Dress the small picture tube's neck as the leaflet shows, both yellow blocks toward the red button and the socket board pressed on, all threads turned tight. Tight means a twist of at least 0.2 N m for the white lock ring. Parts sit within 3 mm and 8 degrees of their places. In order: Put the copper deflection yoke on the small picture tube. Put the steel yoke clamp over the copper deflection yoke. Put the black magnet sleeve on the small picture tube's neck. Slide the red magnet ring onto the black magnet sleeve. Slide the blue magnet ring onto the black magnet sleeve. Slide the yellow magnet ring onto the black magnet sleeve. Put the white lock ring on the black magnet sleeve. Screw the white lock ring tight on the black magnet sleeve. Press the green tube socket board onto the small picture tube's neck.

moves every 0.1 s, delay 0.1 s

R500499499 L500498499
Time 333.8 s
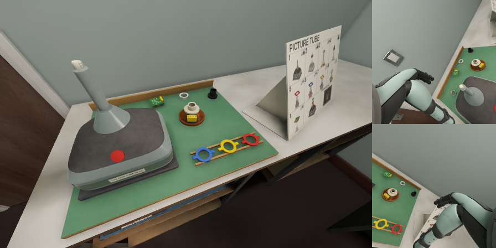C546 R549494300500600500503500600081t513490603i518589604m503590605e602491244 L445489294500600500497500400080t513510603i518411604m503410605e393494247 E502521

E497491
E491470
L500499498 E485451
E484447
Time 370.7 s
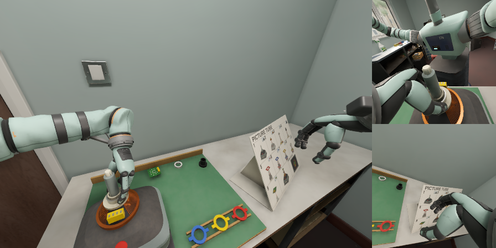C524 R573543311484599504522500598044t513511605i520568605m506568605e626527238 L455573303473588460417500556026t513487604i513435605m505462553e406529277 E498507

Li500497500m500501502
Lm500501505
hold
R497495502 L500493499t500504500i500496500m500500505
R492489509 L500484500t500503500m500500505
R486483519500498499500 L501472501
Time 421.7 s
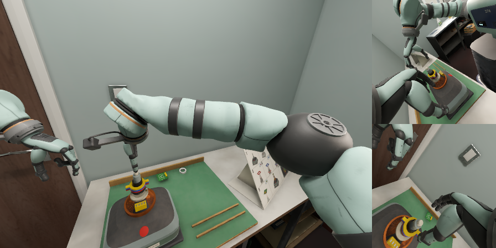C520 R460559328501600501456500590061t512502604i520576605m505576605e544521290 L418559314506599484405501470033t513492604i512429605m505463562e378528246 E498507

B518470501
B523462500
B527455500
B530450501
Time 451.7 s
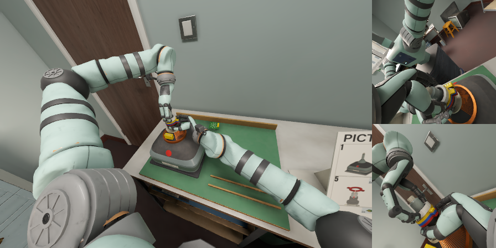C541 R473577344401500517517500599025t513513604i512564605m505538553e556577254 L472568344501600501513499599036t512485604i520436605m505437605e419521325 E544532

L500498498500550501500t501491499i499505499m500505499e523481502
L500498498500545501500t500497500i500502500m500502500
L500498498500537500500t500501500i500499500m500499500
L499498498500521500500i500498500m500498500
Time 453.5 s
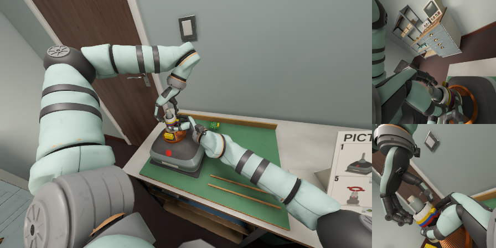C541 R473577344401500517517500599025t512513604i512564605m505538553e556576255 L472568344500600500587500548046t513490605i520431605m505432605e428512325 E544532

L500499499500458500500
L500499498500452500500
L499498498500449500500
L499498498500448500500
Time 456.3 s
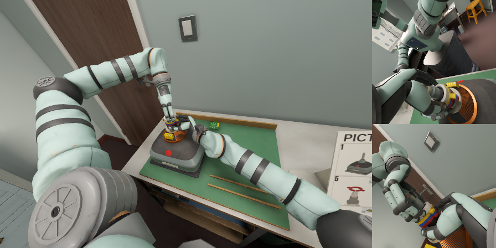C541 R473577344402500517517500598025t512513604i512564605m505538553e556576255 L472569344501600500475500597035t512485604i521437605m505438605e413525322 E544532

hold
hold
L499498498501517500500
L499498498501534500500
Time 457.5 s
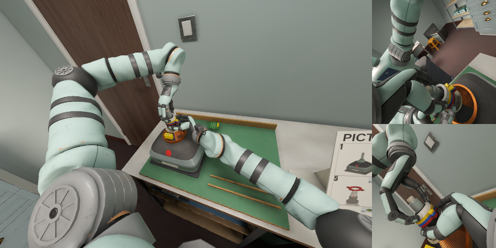C541 R473577345402500518518500598026t512513604i513563605m505538553e555576255 L472569344500600500535500594034t515485604i520437605m504439605e422522327 E544532

Rt501525494 L499498499500513500500
L499498499500512500500
hold
L499498499500503500500t495477494m501510497
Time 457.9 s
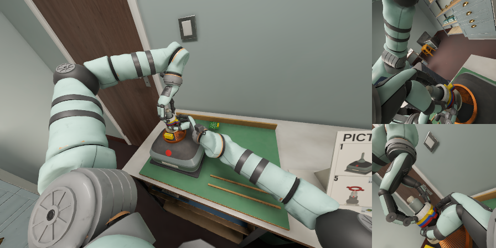C541 R473577345402500518518500598026t512512604i513563605m505538553e555576255 L472569344501600500551500586034t515485604i520437605m504439605e424521328 E544532

hold
hold
R499498497500500500500 Lt494477494
hold
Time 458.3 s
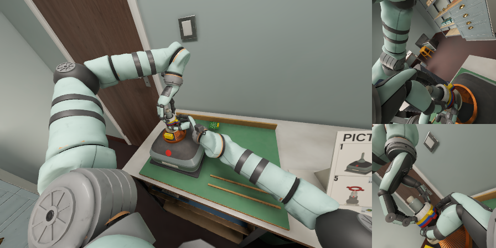C541 R473577345402500518518500598026t513512604i513563605m505538553e555576255 L472569344501600500553500585034t515485604i520437605m505439605e424521328 E544532

Ri503480495
Lt493477494
Rt501524495i502484496
Rt500510499i500493499 L500498499501500500500
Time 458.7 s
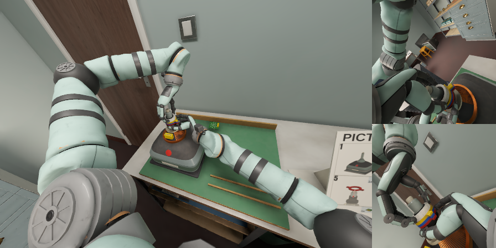C541 R473577345402500519519500598027t513510605i514561605m505538553e555576255 L472569344501600500553500585035t513485604i520437605m505439605e424521328 E544532

Rt499500500i499500500 L500498499501498500500
R500496494t499499500i499501500 L500498499500497500500
R502496492500498500500t499499500i499502500 L500498498500496500500
R503496492t500499500i500502500 L501498498500496500500
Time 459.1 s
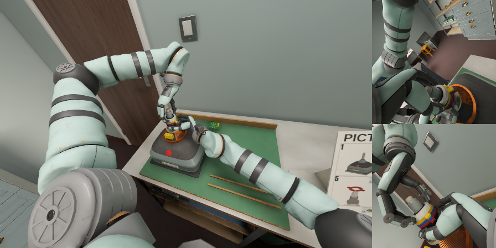C541 R473577345402500518518500598030t513508605i513563605m505538553e555576255 L473569344501600500549500587034t506484604i521438605m506437605e424521327 E544532

R503496493t500497499i500504500 L501498498500496500500t504478495i498510498m500512496
R503496494t500496499i500507500m500499504 L501498498500493500500
R503497495t500498500i500508500m500498506 L501498498501491500500t507478495m499513496
Ri500505500m500499507 L501498498501493500500
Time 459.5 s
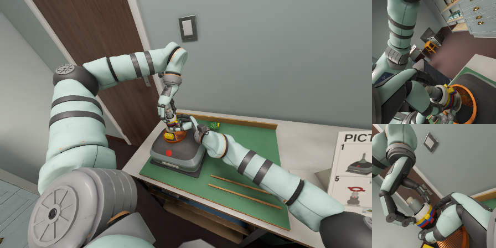C541 R475577344401500517517500599036t513505604i513569605m505537554e557577254 L473569344500600500540500591034t506484604i521438605m506437605e423522327 E544532

Rt500501500m500500505 L500498498500497500500
Rt500502500i500499500m500501504
Rm500500503
Lt505477494i498511498
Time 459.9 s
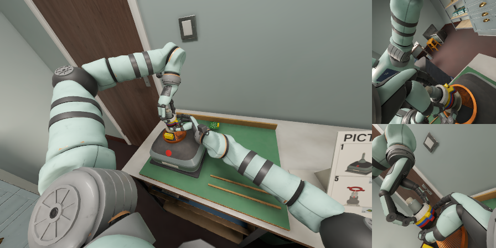C541 R475577344401500517517500599036t513506604i513572605m505537561e557577254 L472569344500600500536500593034t508485604i520438605m506437605e422522327 E544532

L500498498500497500500
L500498498500492500500
L500498499500490500500t505477494
L500498499500490500500
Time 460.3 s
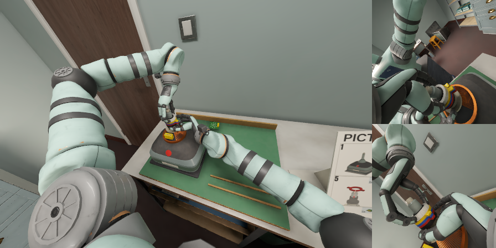C541 R475577344401500517517500599035t513507604i513572605m505536562e557577254 L472569344500600500529500596035t509485604i520437605m506437605e421523327 E544532

R500497496 L500498498500490500500
L500498498501491500500
L500498498501494500500
hold
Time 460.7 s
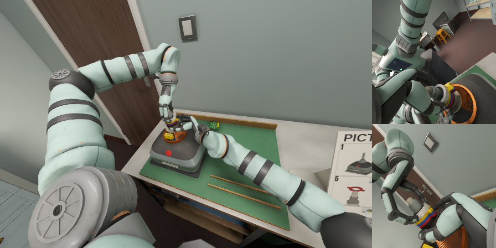C541 R475577343401500517517500599035t513507604i513572605m505536562e558577254 L472569344500600501516499599035t511485604i520437605m505438605e419524326 E544532

hold
Lt503480496i499511498m500510497
Lt501492499i500505499m500504499
Lt500501500i500499500m500499500
Lt500501500
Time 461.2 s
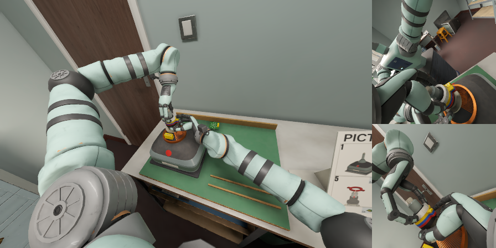C541 R475577343401500517517500599035t513507604i513572605m505536562e558577254 L472569344500600501514499599036t511486605i521437605m506437605e419524326 E544532

Lt500501500i499498500m500498500
Lt500501500i500498500m500498500
Lt500504500i500495500m500495500
Lt501505500i500494500m500494500
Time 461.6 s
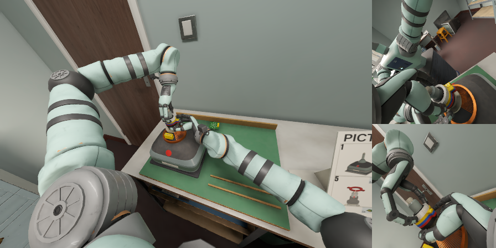C541 R475577343401500517517500599035t513507604i513572605m505536562e558577254 L472569344500600501515499599040t511488605i520434605m506435605e419524326 E544532

Li500496500m500496500
Lt502502500
Rt500499500i500501500 Lt501501500i500499500m500499500
R507497495t500496500i500504500 L500491498t501503500i500496500m500496500
R518497493e516502495 L500481498t500501500i500499500m500498500
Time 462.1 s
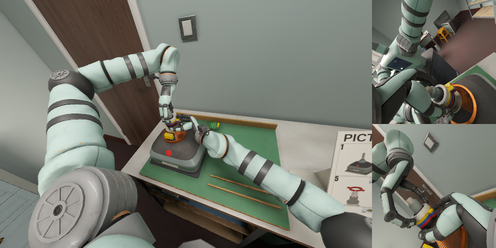C541 R475577343401500517517500599035t513507604i513572605m505536562e558577254 L472569344500600501515499599049t512492605i520430605m506430605e419524326 E544532

R531497491t500497500e525506490 L501477498500495500500t500506500i500494500m500493500
R540497489t500502500i500497500e530509485 L501478499500490500500t500506500i500494500m500494500
R534496488501505500500e536476493 L501480499500486500500
R526495488501512502500t500510500i500490500m500500499e533445502 L500484499500483500500
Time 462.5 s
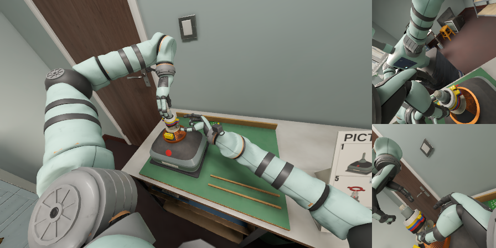C541 R488577341402500518518500598040t513503604i513575605m505536562e568578250 L472560344500600501507499600059t512496605i520424606m506424605e418522325 E544532

R523496488501517503500t500503500i500497500m500501500e522451501 L499486501499481500500
R522497488501519502500t500506500i500493500 L500486502499481500500
R519496486501519501500t500499500i500502500m500500501 L502487503500482500500
R517494484501518501500 L503488504500482500500
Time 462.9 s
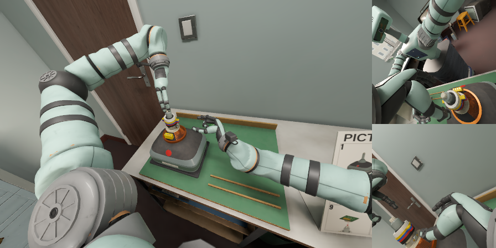C541 R499576337408497540540500592031t513510604i513568605m505537562e580559250 L473554345500600500479500598064t512499605i520422605m506422605e416523323 E544532

R512492481501518502500 L503489506500482500500
R507489479501518502500 L503491508500482500500
R501488477502518502500 L503493509500482500500
R497488476502518502500 L503495510501482500500
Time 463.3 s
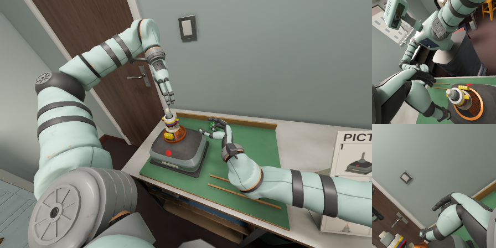C541 R506573331423495564564500577032t513509604i513570605m505537563e583559248 L474550348500600500453500588064t512499605i520422605m506422605e414523323 E544532

R495487477502518502500 L504496510501481500500
R494487477503518502500 L504497510500481499500
R493487477503518502500 L504498511500482499500
R493487478503518502500 L504499511500482500500
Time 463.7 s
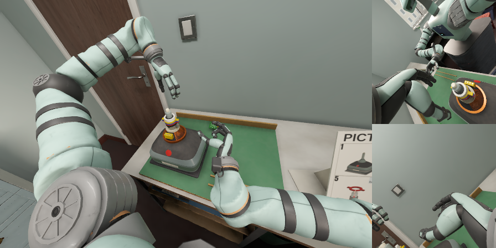C541 R506569321443492582582500557032t513509604i513570605m505537563e578571248 L476549354500600499430501571064t512499605i520422605m506422605e413524322 E544532

R496488480503517501500 L504499510500482500500
R499489483502514501500 L504499510501482500500
R500492487502510501500 L504498510501482500500
R501494491502508501500e488507500 L504498510501482500500
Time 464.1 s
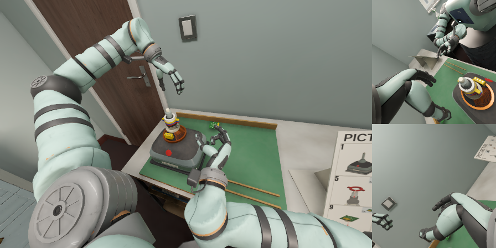C541 R505564313465490593594499535032t513509604i513570605m505537563e566585248 L478549359500600499413501549064t512499605i520422605m506422605e412524321 E544532

R501496495 L504498509500484500500
L503497507500486500500
L502496505501489500500
L501496503501493500500
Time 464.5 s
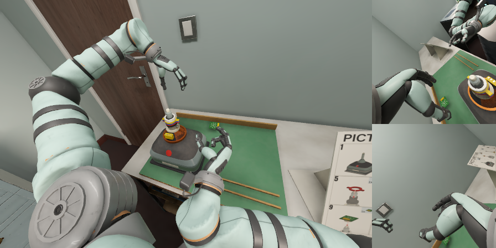C541 R506563312472488595596500528032t513509604i513570605m505537563e563587248 L479549364500600499403500525064t512499605i520422605m506422605e411524321 E544532

R500498498 L501497500500496500500
hold
L500498498
hold
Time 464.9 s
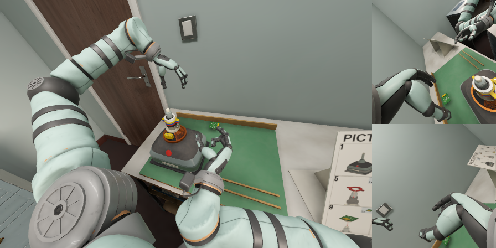C541 R506563311472488595596500528032t513509604i513570605m505537563e563587248 L479548365500600499402500518064t512499605i520422605m506422605e411524320 E544532

hold
hold
R500499499
R500500500
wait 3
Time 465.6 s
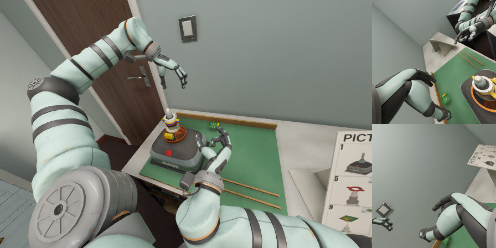C541 R506564312472488595596500529032t513509604i513570605m505537563e563587248 L479548365500600499402500518064t512499605i520422605m506422605e410524320 E544532

B498502498
B494508492
R499498499 B487517484
B481526476
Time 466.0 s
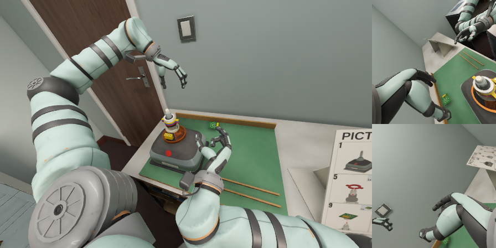C540 R505563312472488595596500529032t513509604i513570605m505537563e562587248 L479548365500600499402500518064t512499605i520422605m506422605e409524320 E544532

B476533469
B472539463
B468544458
B465549455
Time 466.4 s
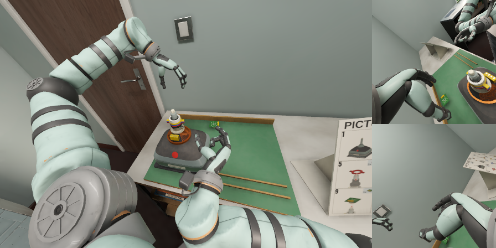C540 R505563312472488595596500529032t513509604i513570605m505537563e565587249 L479548365500600499402500518064t512499605i520422605m506422605e411525319 E544532

B463552452
B462553450
B462554450
L501498499 B464552452
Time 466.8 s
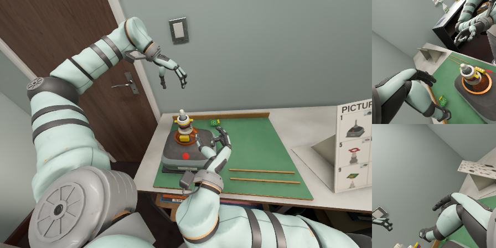C541 R505563312472488595596500529032t513509604i513570605m505537563e566587250 L479548365500600499402500518064t512499605i520422605m506422605e412524319 E544532

B466549454
B468545458
B471540463
B476533469
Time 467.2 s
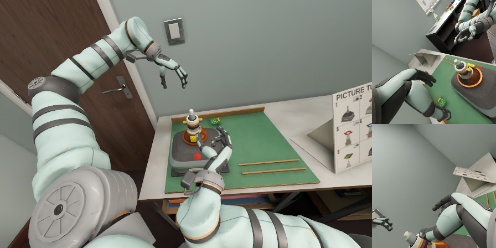C541 R506564312472488595596500528032t513509604i513570605m505537563e566587249 L480548365500600499402500518064t512499605i520422605m506422605e413524319 E544532

B481525476
B487517483
B493510491
hold
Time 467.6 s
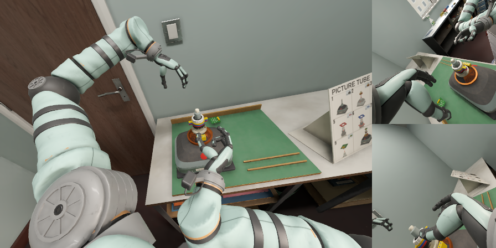C541 R507564312472488595596500528032t513509604i513570605m505537563e565587248 L480548365500600499402500518064t512499605i520422605m506422605e412524320 E544532

hold
hold
hold
hold
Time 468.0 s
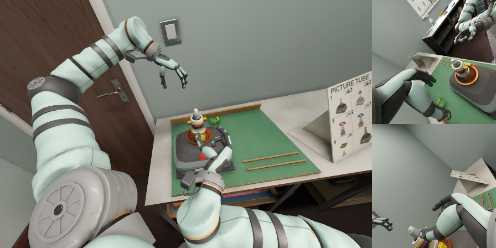C541 R506563312472488595596500528032t513509604i513570605m505537563e563587248 L480548365500600499402500518064t512499605i520422605m506422605e410524320 E544532

hold
hold
hold
hold
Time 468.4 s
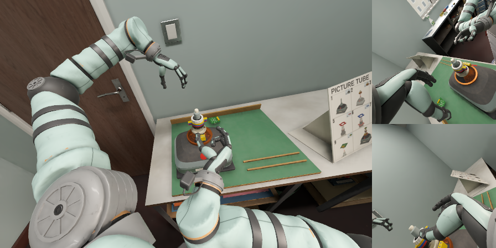C541 R506563312472488595596500528032t513509604i513570605m505537563e563587248 L480548365500600499402500518064t512499605i520422605m506422605e411524320 E544532

hold
R498497506e499490506 L505506502500499500500
R497496514e498481511 L512515507500497500500
R496496516e497479512 L519525513500495500500
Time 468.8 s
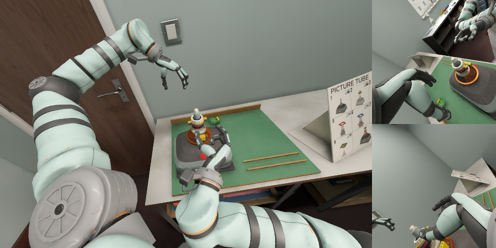C541 R505563315472488595596500528032t513509604i513570605m505537563e563585249 L481551367500600499401500517064t512499605i520422605m506422605e411524321 E544532

R497496512e497480510 L525532516501494500500
R498497506e498487506 L528535518501494500500
Re499495502 L529536519501493500500
L530537519501493499500
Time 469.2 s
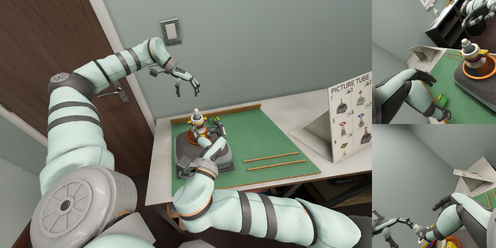C541 R504562319472488595596500528032t513509604i513570605m505537563e562578252 L492566374499600499400500508064t512499605i520422605m506422605e418525326 E544532

R500498498500501500500 L530537519501493499500
L529537519501493500500
L529537520501493500500
L529537520502493499500
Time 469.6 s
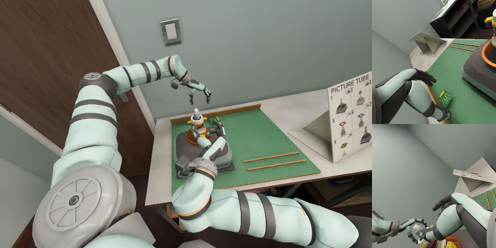C541 R504562319473488595596500527032t513509604i513570605m505537563e561578253 L505583384500600499400500498064t512499605i520422605m506422605e430530333 E544532

L529538519502493500500
L528538518501493500500
L527538516501493499500
L521534513501494499500
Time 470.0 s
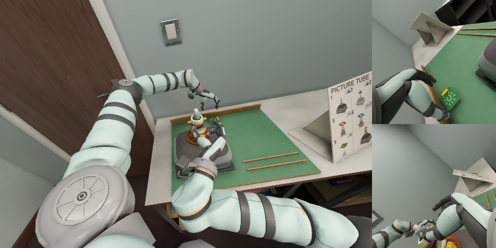C541 R504562319473488595596500527032t513509604i513570605m505537563e561578253 L518601393500600499401500488064t512499605i520422605m506422605e445539339 E544532

L514529509502496500500
L507522504502497500500
L502514500
L500506498
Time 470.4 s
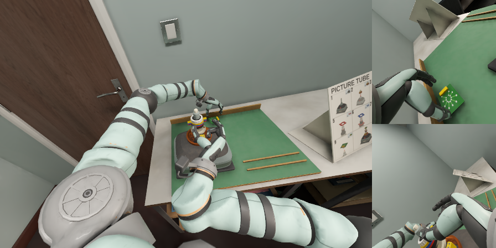C541 R504562319473488595596500527032t513509604i513570605m505537563e561578252 L523613396500600500402500482064t512499605i520422605m506422605e455548340 E544532

hold
hold
hold
L500504498
L500511497
